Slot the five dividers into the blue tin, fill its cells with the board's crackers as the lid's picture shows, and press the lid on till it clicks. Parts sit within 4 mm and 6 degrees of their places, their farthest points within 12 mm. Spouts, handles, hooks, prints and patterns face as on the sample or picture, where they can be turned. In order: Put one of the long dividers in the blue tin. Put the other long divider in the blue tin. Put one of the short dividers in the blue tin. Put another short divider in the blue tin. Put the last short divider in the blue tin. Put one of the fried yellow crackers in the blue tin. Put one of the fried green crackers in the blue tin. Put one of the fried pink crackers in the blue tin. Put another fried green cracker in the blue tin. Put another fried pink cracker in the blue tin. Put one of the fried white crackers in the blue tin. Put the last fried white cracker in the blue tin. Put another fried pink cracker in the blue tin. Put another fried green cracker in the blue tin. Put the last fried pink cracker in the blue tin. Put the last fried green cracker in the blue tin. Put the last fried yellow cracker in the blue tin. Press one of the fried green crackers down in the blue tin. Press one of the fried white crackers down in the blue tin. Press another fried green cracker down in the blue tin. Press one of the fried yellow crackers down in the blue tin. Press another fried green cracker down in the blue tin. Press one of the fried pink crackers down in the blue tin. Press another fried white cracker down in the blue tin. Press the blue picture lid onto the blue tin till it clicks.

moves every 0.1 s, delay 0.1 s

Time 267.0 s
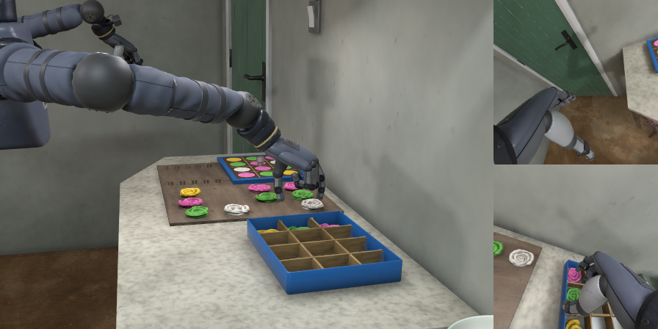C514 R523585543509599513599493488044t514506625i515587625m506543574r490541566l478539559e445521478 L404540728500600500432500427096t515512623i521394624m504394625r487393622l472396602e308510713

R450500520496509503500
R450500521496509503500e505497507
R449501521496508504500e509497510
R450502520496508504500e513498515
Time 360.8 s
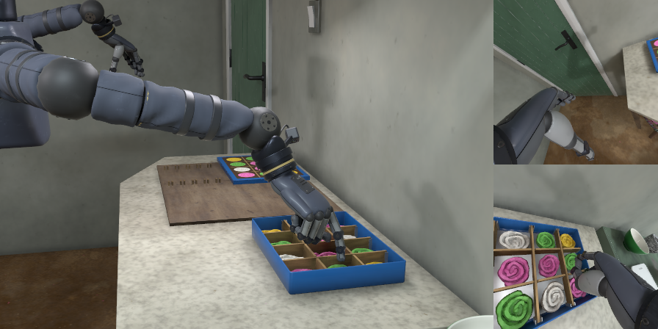C514 R525596487490599506587512452000t533578594i529610621m505540564r490537559l478537555e435523470 L404540728500600500432500427096t515512623i521394624m504394625r487393622l472396602e308510713

R499509500
R500504500
R500503499500500501500
hold
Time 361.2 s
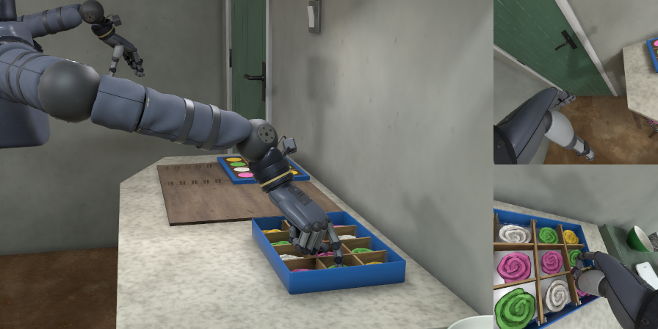C514 R525598487490599506587511452000t533578594i529611621m505540564r490537559l478537555e435524470 L404540728500600500432500427096t515512623i521394624m504394625r487393622l472396602e308510713

hold
R500503498
R500499498
R500492499i500499501
R500485500
R500482500
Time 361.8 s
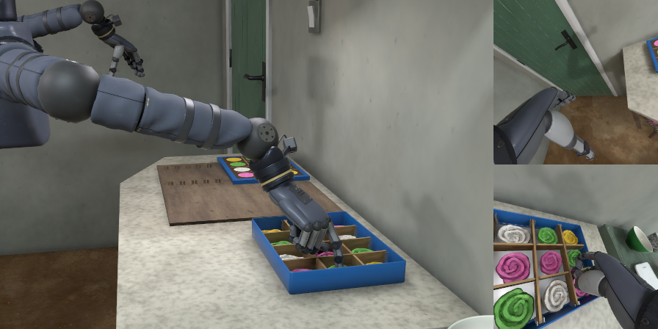C514 R525596486490599506587512452000t533578594i529610622m505540564r490537559l478537555e435523469 L404540728500600500432500427096t515512623i521394624m504394625r487393622l472396602e308510713

R499486500
Ri500500499
hold
hold
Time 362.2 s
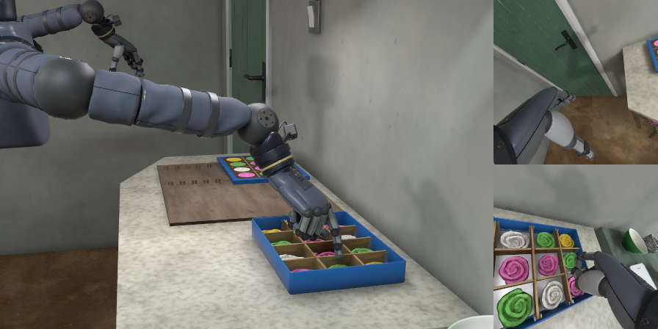C514 R525592487489599506587512452000t533578594i529609622m505540564r490537559l478537555e434522469 L404540728500600500432500427096t515512623i521394624m504394625r487393622l472396602e308510713

Ri500501500
R500499501
R497494502
R493490504
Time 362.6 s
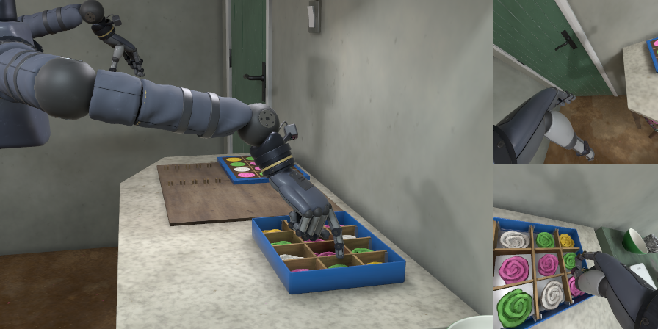C514 R525591487489599506587512452000t533578594i529610621m505540564r490537559l478537555e434522469 L404540728500600500432500427096t515512623i521394624m504394625r487393622l472396602e308510713

R481492510500499500500
R469497517
R465499520500498500500
R467500519
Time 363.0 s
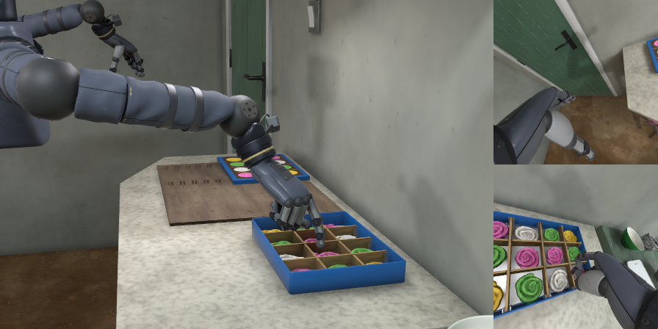C514 R513589493490599506588512453000t533578594i529610621m505540564r490537559l478537555e426522464 L404540728500600500432500427096t515512623i521394624m504394625r487393622l472396602e308510713

R474501515
R483501510500499501500
R492500505
hold
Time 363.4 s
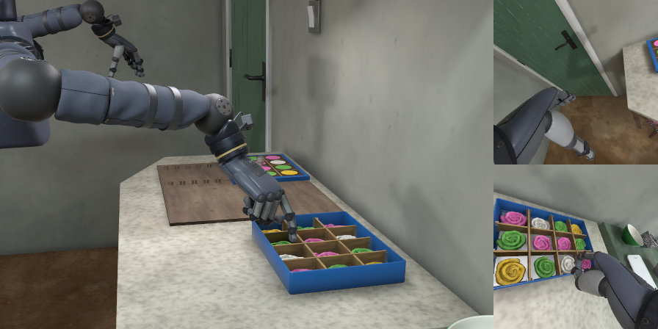C514 R505589498489599505588512455000t533578594i529610621m505540564r490537559l478537555e422522462 L404540728500600500432500427096t515512623i521394624m504394625r487393622l472396602e308510713

R500500500
hold
R500501500
R499506500
R499512499
R499517499
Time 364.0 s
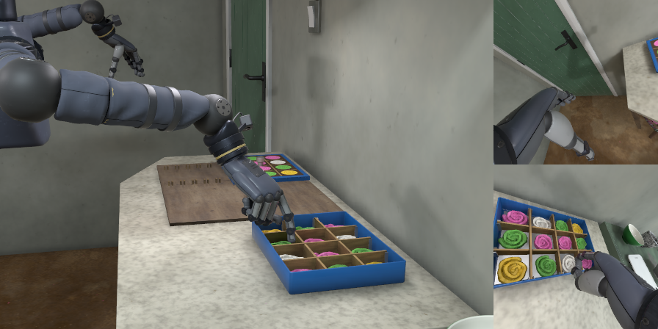C514 R505591498489599505588512455000t533578594i529610621m505540564r490537559l478537555e423522462 L404540728500600500432500427096t515512623i521394624m504394625r487393622l472396602e308510713

R498519499500501500500
R499517500
R499512500
R500506501
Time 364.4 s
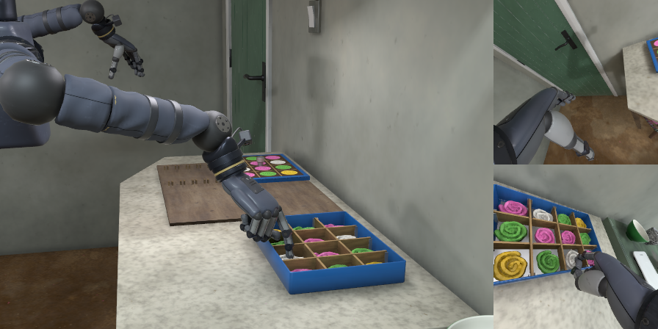C514 R505598498489599506588512454000t533578594i529610621m505540564r490537559l478537555e424523463 L404540728500600500432500427096t515512623i521394624m504394625r487393622l472396602e308510713

hold
R500503501
R501503501i500498500
R502502502
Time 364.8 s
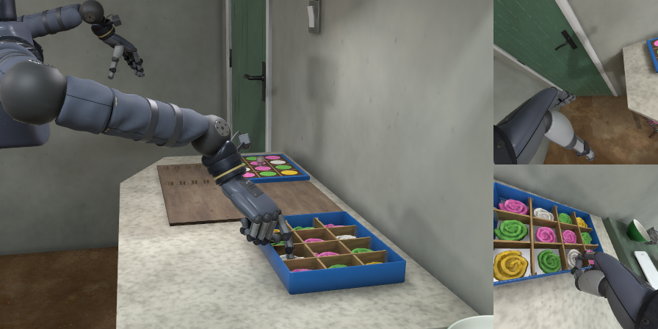C514 R505598498490599505588511454000t533578594i528611621m505540564r490537559l478537555e424523463 L404540728500600500432500427096t515512623i521394624m504394625r487393622l472396602e308510713

hold
R501502501i501497501
R500501500
R499495500i501498501
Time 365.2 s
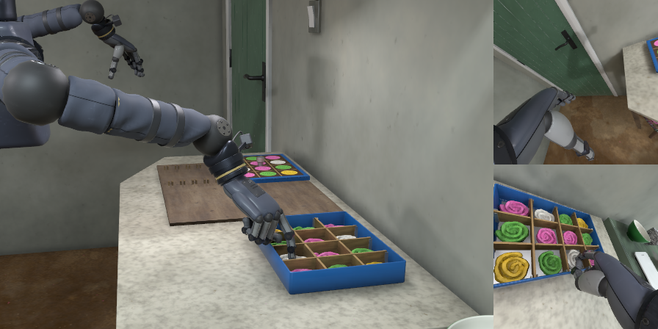C514 R506598498490599505588511454000t533578594i528610621m505540564r490537559l478537555e425523463 L404540728500600500432500427096t515512623i521394624m504394625r487393622l472396602e308510713

R499488500i501496502
R500483500i500500501
R500484500i500501500
R500490501
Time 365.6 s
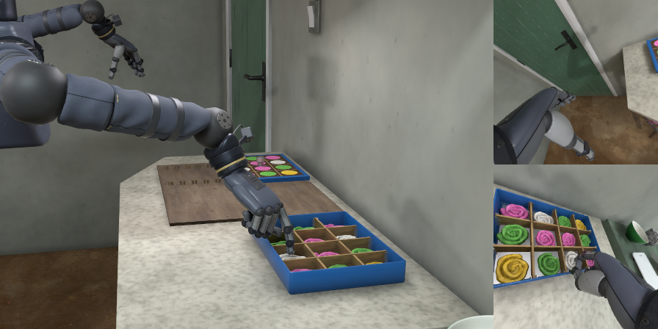C514 R505593498489599506588512454000t533578594i529608622m505540564r490537559l478537555e423522463 L404540728500600500432500427096t515512623i521394624m504394625r487393622l472396602e308510713

Ri500501499
hold
hold
R498495504500499499500
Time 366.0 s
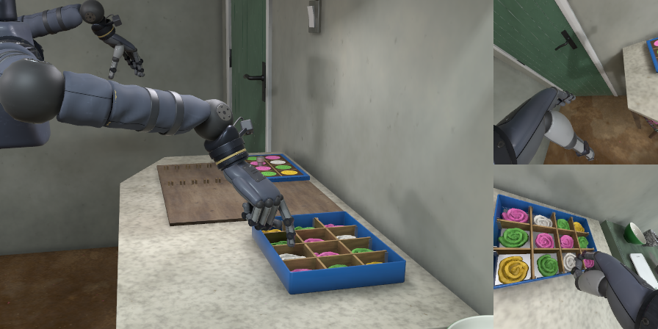C514 R505592499489599506588512454000t533578594i529609621m505540564r490537559l478537555e423522463 L404540728500600500432500427096t515512623i521394624m504394625r487393622l472396602e308510713

R496491511500497499500
R494493522500495500500
R492497530500493500500
R492499528500493500500
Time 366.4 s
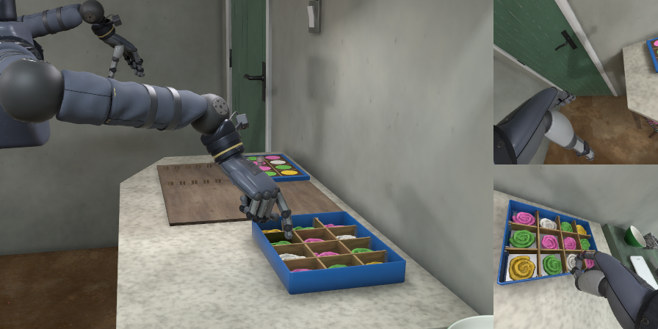C514 R503589505489599505590512459000t533578594i529610621m505540564r490537559l478537555e424522463 L404540728500600500432500427096t515512623i521394624m504394625r487393622l472396602e308510713

R494500519501495500500
R497500509
R499500503
hold
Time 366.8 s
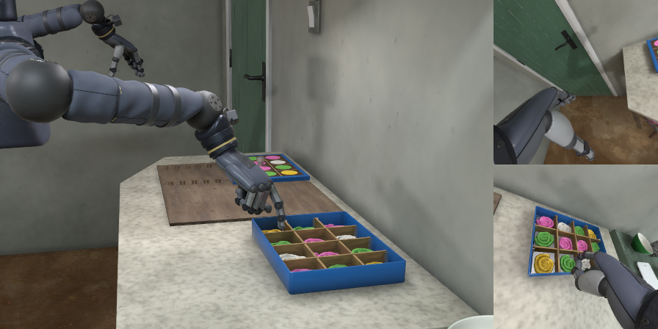C514 R501589512489599505593512464000t533578594i529610621m505540564r490537559l478537555e425522464 L404540728500600500432500427096t515512623i521394624m504394625r487393622l472396602e308510713

hold
R499505500
R499512499499500501500
R500517499
